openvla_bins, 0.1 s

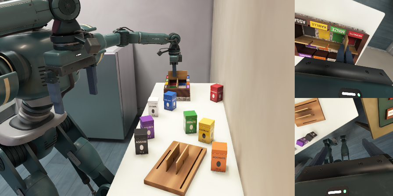R -166 1 606, 5 92 39, -45 37 -82, 110. L 160 -141 1513, 5 92 39, 13 -39 91, 3. Base. Camera 557, -5 -92 -39

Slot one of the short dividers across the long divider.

128 128 128 128 128 128 255 128 132 130 128 128 128 1 128 128 128
